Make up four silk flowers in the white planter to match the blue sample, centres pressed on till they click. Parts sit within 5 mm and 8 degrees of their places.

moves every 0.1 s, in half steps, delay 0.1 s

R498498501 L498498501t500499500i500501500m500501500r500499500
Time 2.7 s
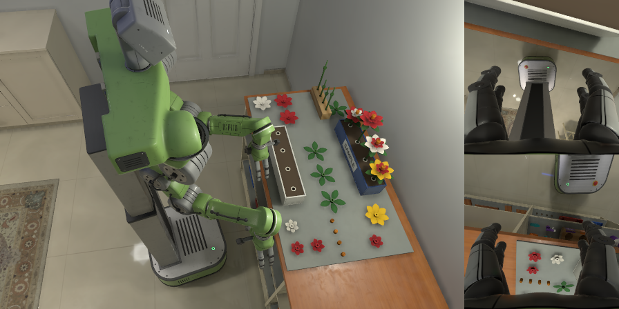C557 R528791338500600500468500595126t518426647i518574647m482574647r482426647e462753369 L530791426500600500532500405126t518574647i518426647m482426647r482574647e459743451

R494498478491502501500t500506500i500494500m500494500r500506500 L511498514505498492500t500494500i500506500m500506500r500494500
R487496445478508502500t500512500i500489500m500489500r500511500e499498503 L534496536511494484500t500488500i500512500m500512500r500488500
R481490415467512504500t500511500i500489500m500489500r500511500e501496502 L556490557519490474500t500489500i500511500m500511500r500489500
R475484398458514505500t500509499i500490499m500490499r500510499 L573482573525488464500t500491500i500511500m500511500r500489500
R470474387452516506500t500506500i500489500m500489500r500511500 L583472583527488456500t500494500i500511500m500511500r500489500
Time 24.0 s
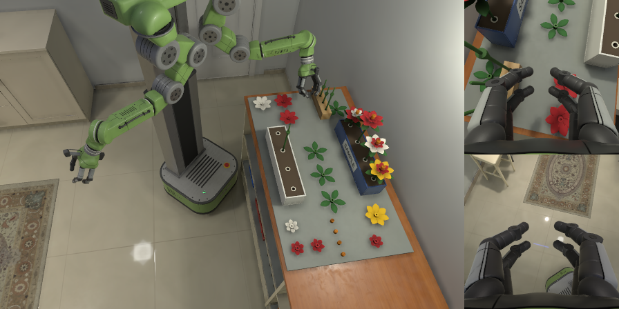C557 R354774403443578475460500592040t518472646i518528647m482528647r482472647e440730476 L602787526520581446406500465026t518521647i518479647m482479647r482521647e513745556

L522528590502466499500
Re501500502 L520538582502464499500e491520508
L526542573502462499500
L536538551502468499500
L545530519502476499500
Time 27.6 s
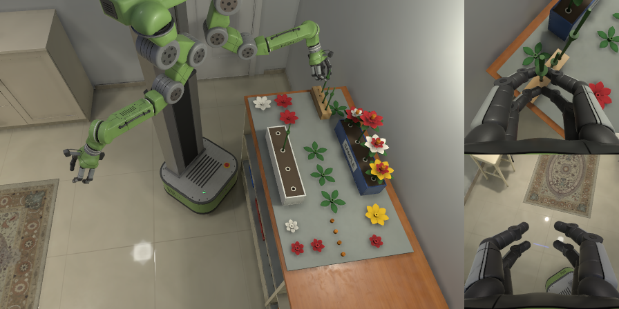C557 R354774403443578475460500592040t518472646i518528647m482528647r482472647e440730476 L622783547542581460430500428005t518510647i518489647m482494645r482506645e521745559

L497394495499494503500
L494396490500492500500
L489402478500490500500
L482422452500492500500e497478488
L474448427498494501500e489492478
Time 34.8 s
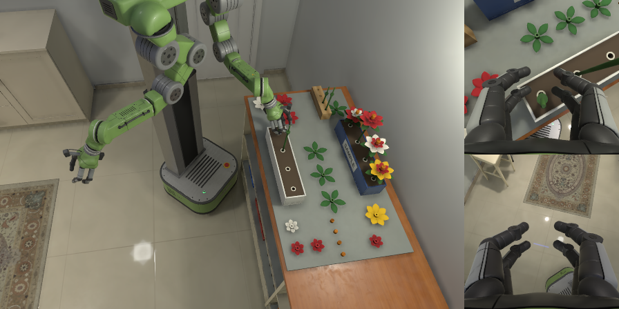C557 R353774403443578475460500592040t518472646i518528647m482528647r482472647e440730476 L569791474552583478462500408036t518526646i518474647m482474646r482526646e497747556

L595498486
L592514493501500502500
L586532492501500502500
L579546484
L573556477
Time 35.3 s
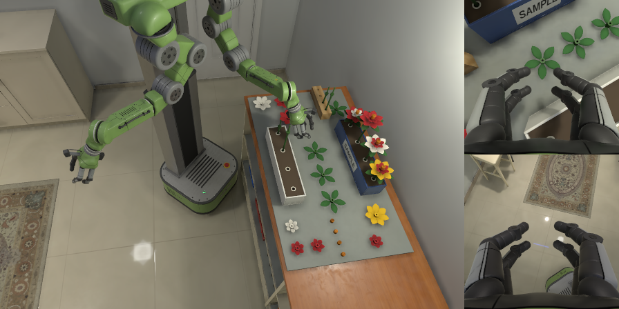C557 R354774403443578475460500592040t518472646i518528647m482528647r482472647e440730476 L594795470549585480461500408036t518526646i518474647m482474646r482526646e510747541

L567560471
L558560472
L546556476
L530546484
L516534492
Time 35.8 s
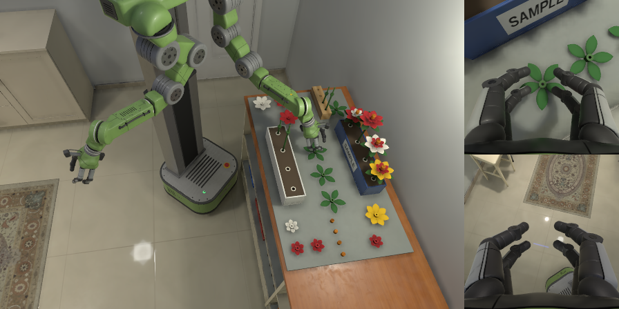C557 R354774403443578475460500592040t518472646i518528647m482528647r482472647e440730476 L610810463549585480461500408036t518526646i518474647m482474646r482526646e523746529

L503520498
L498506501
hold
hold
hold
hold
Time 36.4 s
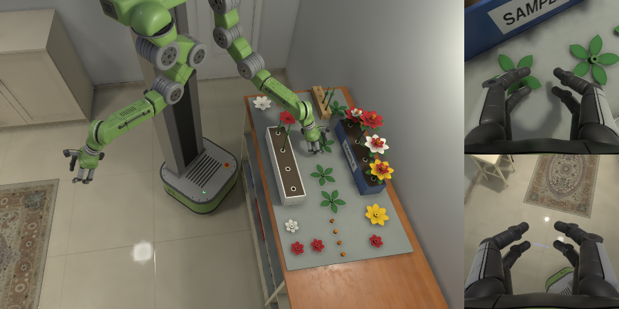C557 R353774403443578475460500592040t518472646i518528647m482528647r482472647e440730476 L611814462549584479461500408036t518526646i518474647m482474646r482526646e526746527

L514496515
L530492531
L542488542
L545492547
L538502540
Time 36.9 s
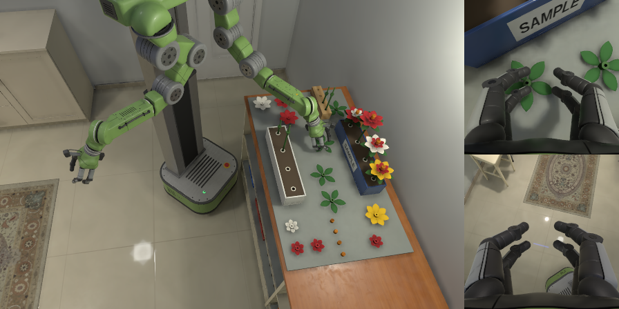C557 R354774403443578475460500592040t518472646i518528647m482528647r482472647e440730476 L618812468549584479461500408036t518526646i518474647m482474646r482526646e528746529

L526510527
L511508514
L501502506500500500500
hold
hold
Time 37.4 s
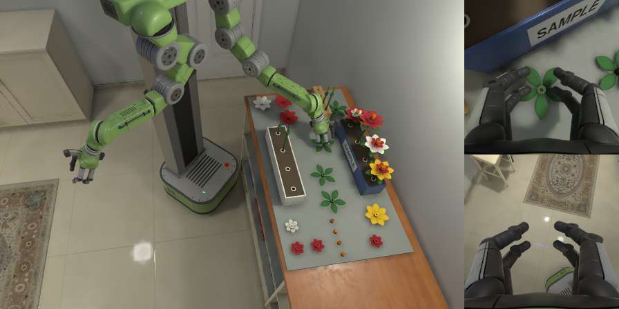C557 R354774403443578475460500592040t518472646i518528647m482528647r482472647e440730476 L623814473549585479461500408036t518526646i518474647m482474646r482526646e531745530

hold
hold
L500512500t500495500i500506500m500505500r500495500
L500524500t500490500i500512500m500511500r500489500
L498524501t500489500i500513500m500512500r500488500
L499514503t500489501i500507500m500511500r500489500
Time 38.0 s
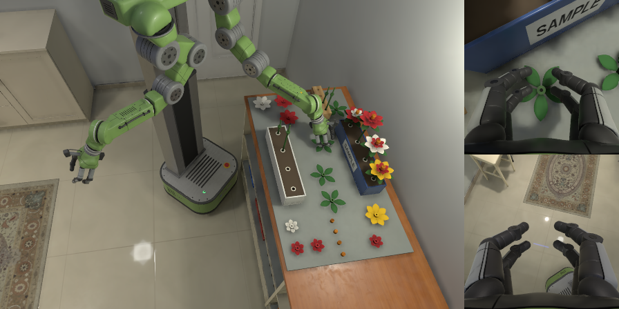C557 R354774403443578475460500592040t518472646i518528647m482528647r482472647e440730476 L623817473549585479461500408026t518521646i518479647m482478647r482522647e531745530

L499506503t500497499i500506498m500505498r500495498
Lt500499499i500505498m500504498r500496498
Li500504498
hold
hold
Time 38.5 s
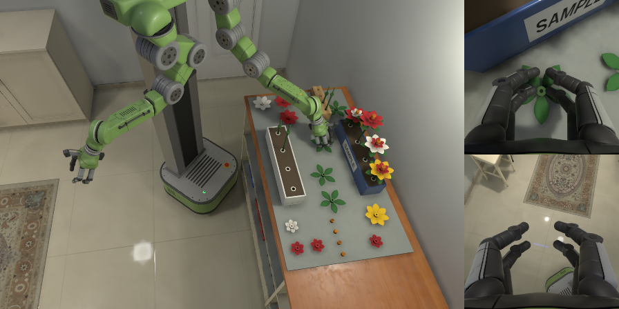C557 R353774403443578475460500592040t518472646i518528647m482528647r482472647e440730476 L623818473549584479461500408007t518513646i518490645m482485646r482515646e532746530

hold
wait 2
L497488502
L497470502
L489446497500502500500
L475434494500504500500
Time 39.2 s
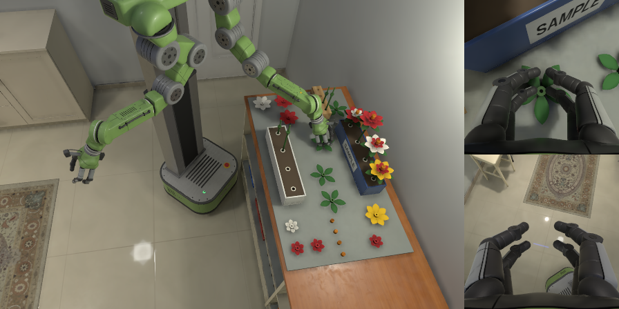C557 R354774403443578475460500592040t518472646i518528647m482528647r482472647e440730476 L622815473549585479461500408007t518513646i518491645m482485646r482515646e531745530

L454428490500508500500
L439428488500510500500
L432428488500510500500e458502519
L432428488500510500500e461502517
L431428491501510502500
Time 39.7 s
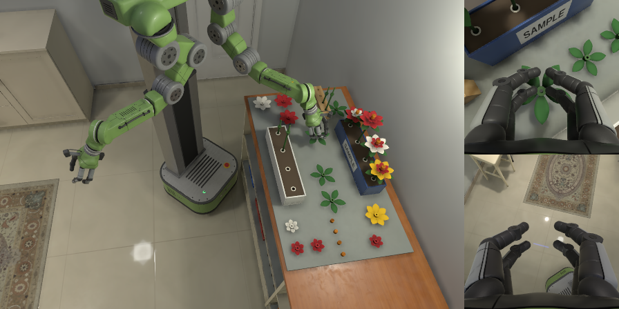C557 R353774403443578475460500592040t518472646i518528647m482528647r482472647e440730476 L608796470548584475454500411007t518513646i518491645m482485646r482515646e521745535

L431428495499512503500
L431426502499516503500
L433426509500518500500
L431428514500518500500
L428432516501518502500
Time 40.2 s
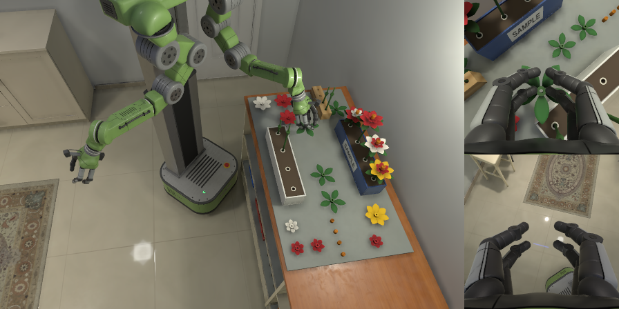C557 R354774403443578475460500592040t518472646i518528647m482528647r482472647e440730476 L590777469544584469443500418007t518513646i518491645m482485646r482515646e511744541

L423442516501518502500
L417458518501520502500
L420486519501518502500
L428512516499516503500
L446528512499510503500
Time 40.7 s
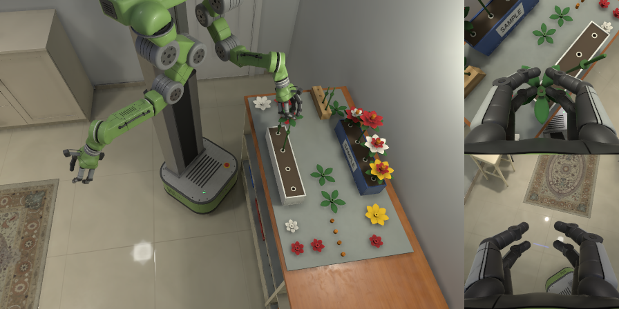C557 R353774403443578475460500592040t518472646i518528647m482528647r482472647e440730476 L569767474539584463430501428007t518513646i518491645m482485646r482515646e500741551

L467528508501506502500
L486516504
hold
hold
L499500503
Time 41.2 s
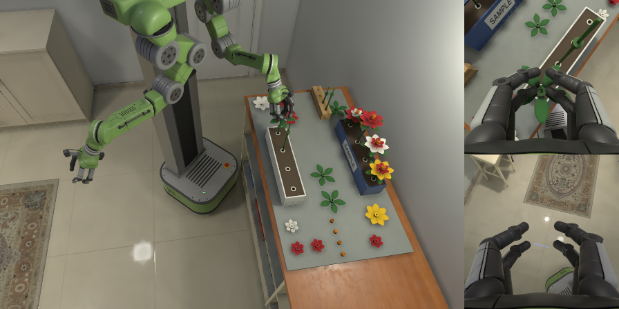C557 R353774403443578475460500592040t518472646i518528647m482528647r482472647e440730476 L563771475537585462427500431007t518513646i518491645m482485646r482515646e496742557

L499500503
hold
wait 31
L500502500
L499504498
L499504498
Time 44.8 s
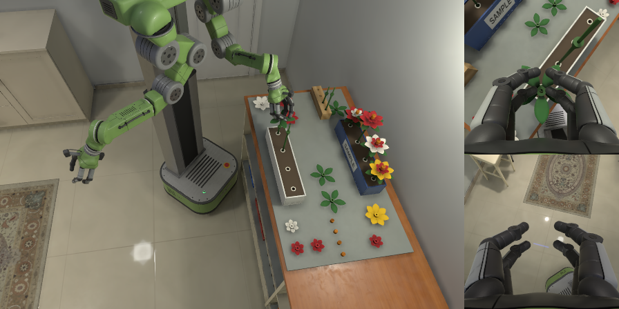C557 R353774403443578475460500592040t518472646i518528647m482528647r482472647e440730476 L563772475536585462427500431007t518513646i518491645m482485646r482515646e496742557

L500504500
L500508500
L500514500
L500518500
L499520503
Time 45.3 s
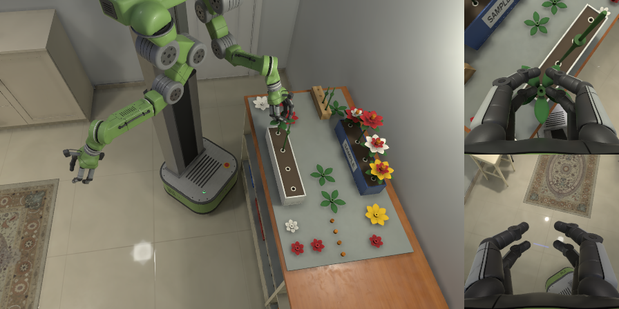C557 R353774403443578475460500592040t518472646i518528647m482528647r482472647e440730476 L563774474536585462427500431007t518513646i518491645m482485646r482515646e496743557

L499524503
L499526503
L501526502
L499526503
L501522502
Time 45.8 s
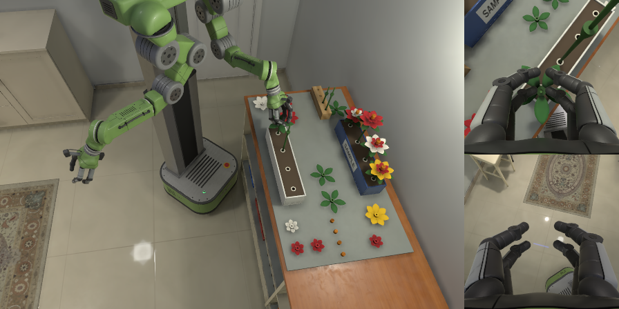C557 R353774403443578475460500592040t518472646i518528647m482528647r482472647e440730476 L563781474536585462427500431007t518513646i518491645m482485646r482515646e495745558

L499516503
L500508500
L498502501
hold
hold
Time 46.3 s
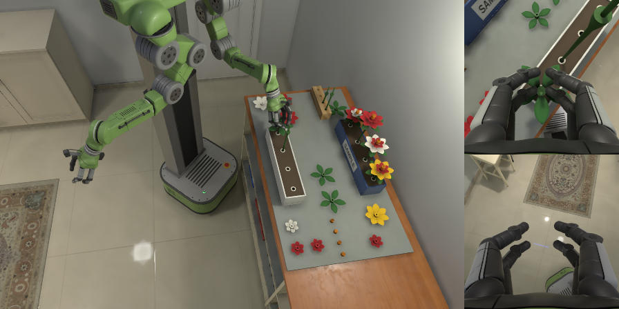C557 R353774403443578475460500592040t518472646i518528647m482528647r482472647e440730476 L563784474536585462427500431007t518513646i518491645m482485646r482515646e494745559

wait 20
L501500502
L501502502t500508501i500492502m500496500r500504500
Lt500523502i500474503m500479502r500521502
L500494500t500533501i500463502m500467501r500532501
L500478500t500528500i500468500m500470500r500530500
L504462500500502500500r500521499
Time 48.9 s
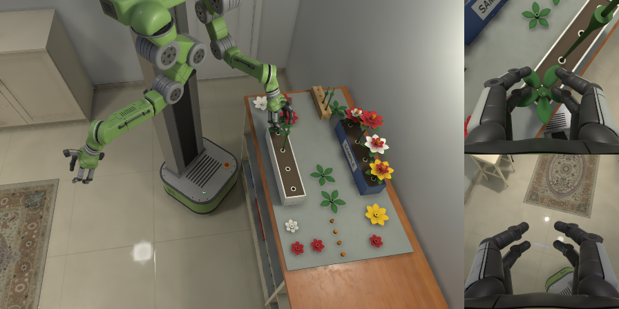C557 R353774403443578475460500592040t518472646i518528647m482528647r482472647e440730476 L563784474536585462427500431049t518535648i518469648m482468648r482532648e494745559

L518444496499510498500r500509499e515494479
L539440490497520499500r500502499e526494465
L567462487498526501500e545494454
L590492490500528500500e559496450
Re500500500 L599516498500526500500e564502456
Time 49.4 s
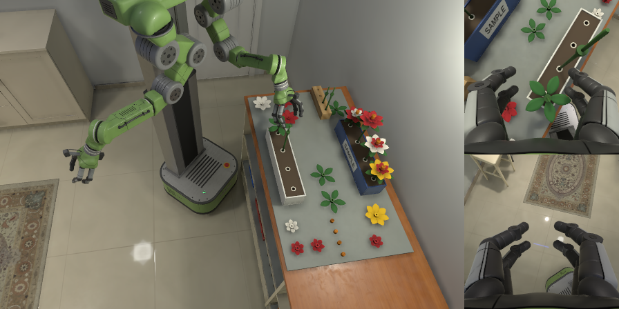C557 R353774403443578475460500592040t518472646i518528647m482528647r482472647e440730476 L569773473533584457421500439084t518550647i518451647m482450647r482550647e500744552

L598528510498526501500
L586534534497528499500
L572538559499528498500
L550544577499524498500
L529546585499520498500
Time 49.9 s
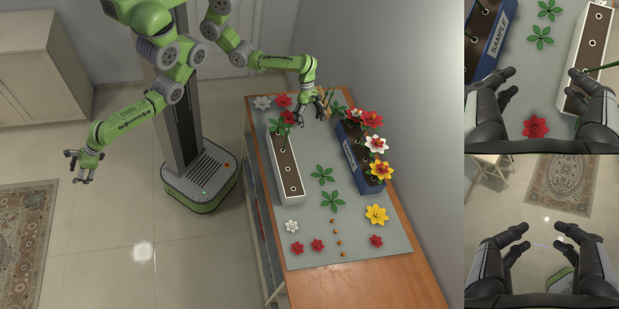C557 R354774403443578475460500592040t518472646i518528647m482528647r482472647e440730476 L593779475520584450408499461084t518550647i518450647m482450647r482550646e516744545

L508548589499516498500
L494542590499514498500
L481538591500520500500
L472530592500530500500
L469528592500534500500
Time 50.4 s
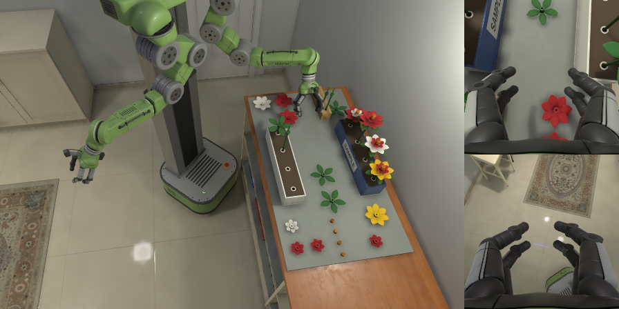C557 R354774403443578475460500592040t518472646i518528647m482528647r482472647e440730476 L597791501510583445402499481084t518550647i518450647m482450647r482550646e515747551

L468528593500534500500
L464532590500532500500
L461538585500530500500
L457542583501530502500
L456544581501528502500
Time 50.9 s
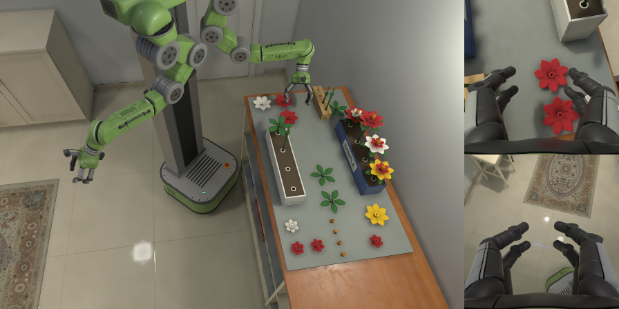C557 R354774403443578475460500592040t518472646i518528647m482528647r482472647e440730476 L587800524494582444401500510084t518550647i518450647m482450647r482550646e514747555

L458542573500524500500
L461540563500520500500
L472538546501514502500
L482532528
L491518512
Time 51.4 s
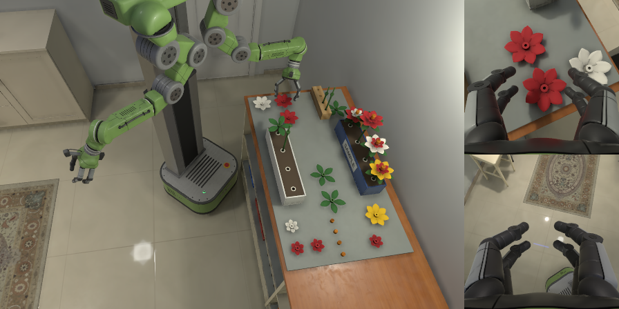C557 R354774403443578475460500592040t518472646i518528647m482528647r482472647e440730476 L577811542483582445405501530084t518550647i518450647m482450647r482550646e513749559

hold
hold
hold
hold
L500514500
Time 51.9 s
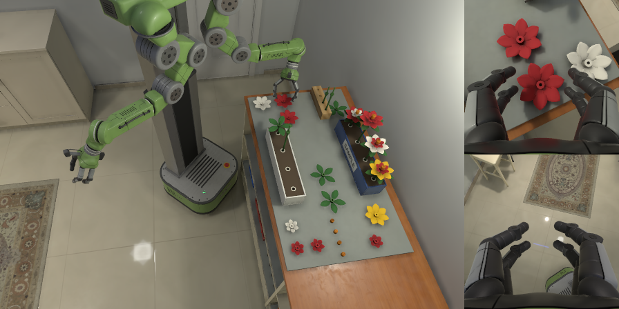C557 R354774403443578475460500592040t518472646i518528647m482528647r482472647e440730476 L576813544482582446405500531084t518550647i518450647m482450647r482550646e513750559

L502526499
L502524499
Re500498500 L500514500502500499500e500512500
L497508499
hold
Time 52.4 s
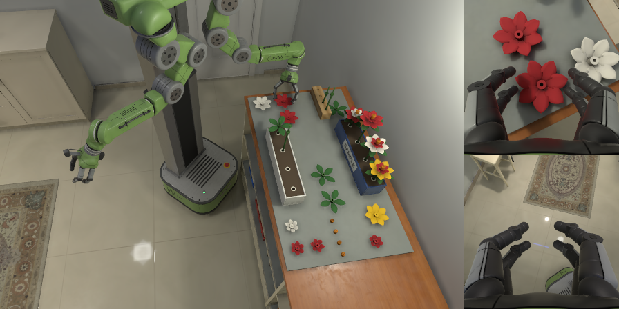C557 R354774403443578475460500592040t518472646i518528647m482528647r482472647e440730476 L576817543482582446405500531084t518550647i518450647m482450647r482550646e514752559

hold
hold
L500500500t500496500i500503500m500502500r500497500
L500502500t500490500i500508500m500508500r500491500
Lt500487500i500512500m500512500r500488500
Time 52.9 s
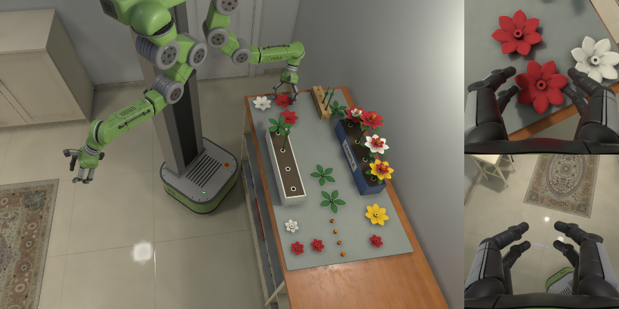C557 R354774403443578475460500592040t518472646i518528647m482528647r482472647e440730476 L576818543482582446405500531081t518548647i518452647m482451647r482548646e514752559

Lt500491500i500505500m500511500r500494501
Lt500497500i500505500m500499500r500500501
Lm500503500r500495500
L498500501t500500499i500504499m500504499r500493499
L498498501
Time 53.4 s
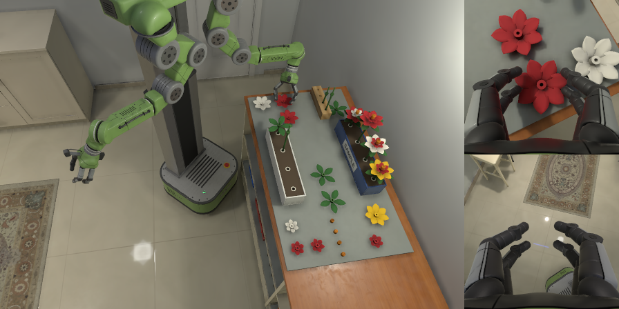C557 R354774403443578475460500592040t518472646i518528647m482528647r482472647e440730476 L576818543482582446405500531061t518538647i518461647m482456647r482543647e514752559

L498484501i500502500m500505500
L500466500m500505500r500495500
L502444496500496500500
L503428486498490501500
L512422469498482501500
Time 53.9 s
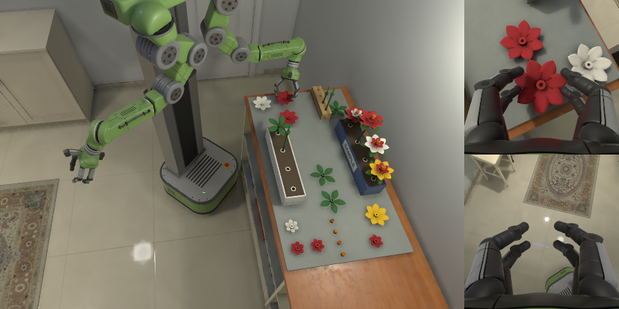C557 R354774403443578475460500592040t518472646i518528647m482528647r482472647e440730476 L577809543484583446404500528058t518538646i518464646m482456647r482542647e513750558

L522426451498476501500
L536440436500474500500
L546456425500474500500
L549468419498476501500
L549470416497476499500
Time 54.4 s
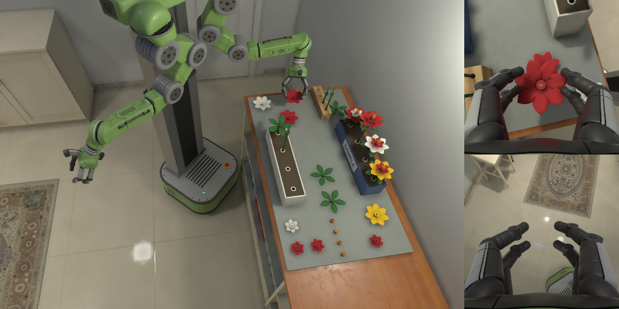C557 R353774403443578475460500592040t518472646i518528647m482528647r482472647e440730476 L585794527496583444400500507058t518538646i518464646m482456647r482542647e511745556

Re499500498 L546474413497472499500e515506486
L539476415499468498500
L528476415499466498500
L518472414499464498500
L511468411499466498500
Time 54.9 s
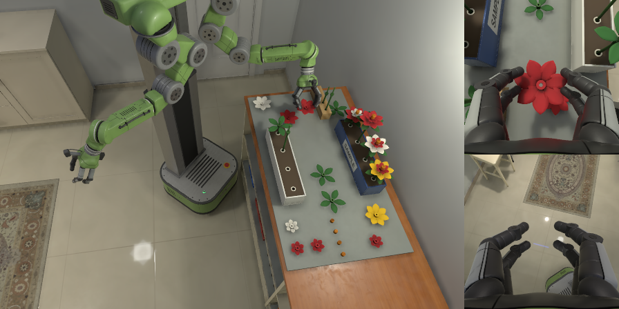C557 R354774403443578475460500592040t518472646i518528647m482528647r482472647e440730476 L596787504511583445402499480058t518538646i518464646m482456647r482542647e514746552

L506462410499468498500
L494458410499468498500
L478456415499466498500
L455460431500464500500
L436462450499464498500
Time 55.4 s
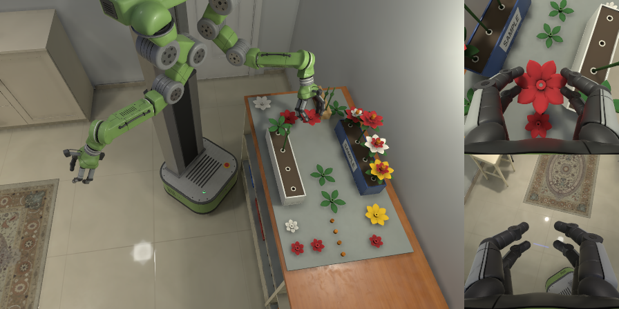C557 R354774403443578475460500592040t518472646i518528647m482528647r482472647e440730476 L595777480528583451413500451058t518538646i518464646m482456647r482542647e512744547

L423466463497464499500
L417470471498464501500
L416476481500464500500
L417484490500466500500e468498524
L420496507498468501500e469500533
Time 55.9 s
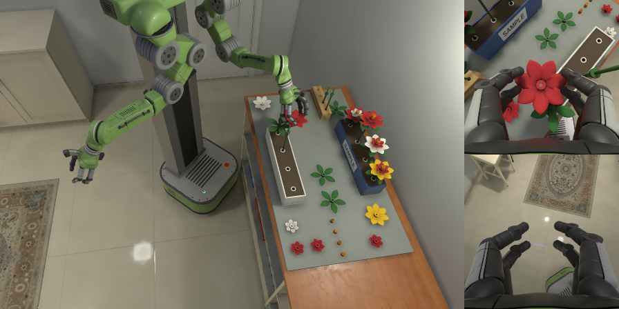C557 R353774403443578475460500592040t518472646i518528647m482528647r482472647e440730476 L576769473542582461432500427058t518538646i518464646m482456647r482542647e501742551

L429506522498472501500e473500540
L449514524501482502500
L469518519501490502500
L487514510
hold
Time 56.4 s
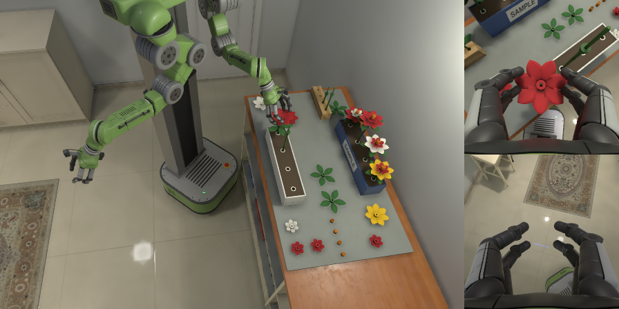C557 R353774403443578475460500592040t518472646i518528647m482528647r482472647e440730476 L560771477549582471449500414058t518538646i518464646m482456647r482542647e495742559

hold
L501500502
hold
hold
L500504500
L500508500
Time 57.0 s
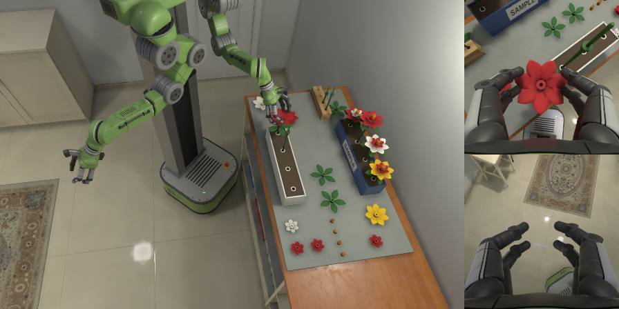C557 R353774403443578475460500592040t518472646i518528647m482528647r482472647e440730476 L560771477549582471449500414058t518538646i518464646m482456647r482542647e495742560

L500512500
L501514502
L501518502
L502520503
L502524503
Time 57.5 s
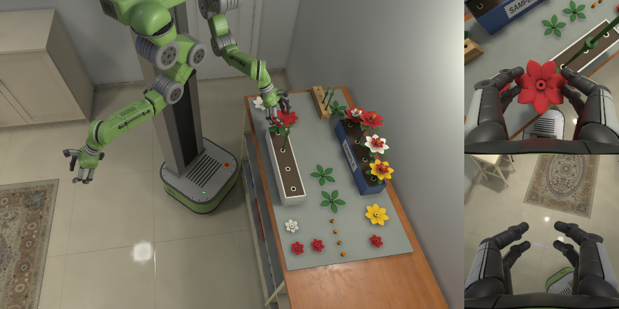C557 R353774403443578475460500592040t518472646i518528647m482528647r482472647e440730476 L560775476549582471449500414058t518538646i518464646m482456647r482542647e494743560

L502524503
L502520503
L502516503
L501508502
hold
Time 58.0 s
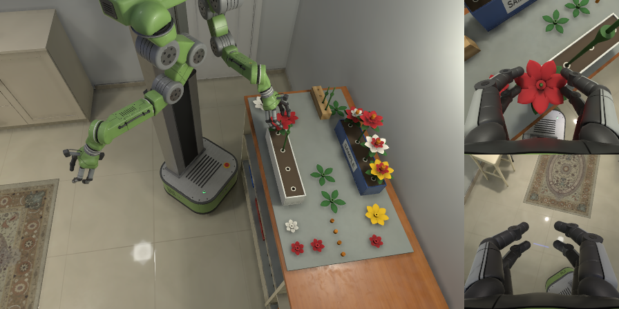C557 R353774403443578475460500592040t518472646i518528647m482528647r482472647e440730476 L561781477549582471449500414058t518538646i518464646m482456647r482542647e494744561

hold
L501502502t500501500i500498500m500504500r500496500
Lt500506501i500493500m500499500r500501500
Lt500511501i500487500m500495500r500507500
L498494501t500512500i500487500m500494500r500508500
L498478501m500494500r500507500
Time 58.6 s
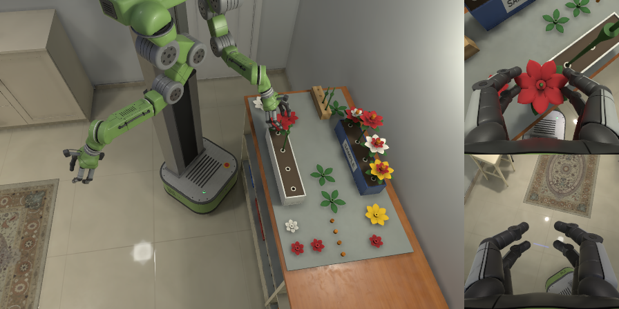C557 R353774403443578475460500592040t518472646i518528647m482528647r482472647e440730476 L561781477549582471449500414065t518541647i518460647m482455647r482543647e494744561

L501460502m500497500
L511440503500502500500t500501500
L520424506500504500500
L535416511500506500500
L548418517500506500500
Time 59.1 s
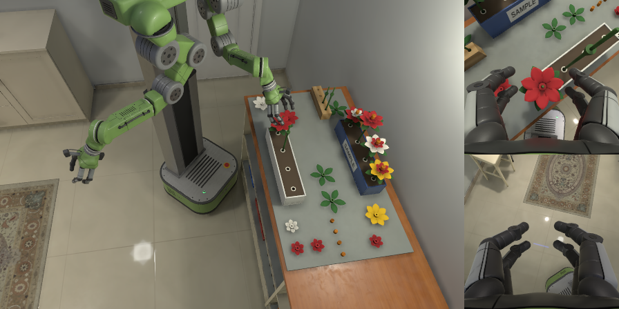C557 R353774403443578475460500592040t518472646i518528647m482528647r482472647e440730476 L563769477548582470447500415086t518551646i518449646m482449647r482551647e495742559

L567440529500506500500
L584464538500504500500
L593476537500504500500
L596476530500504500500
L597474525501504497500
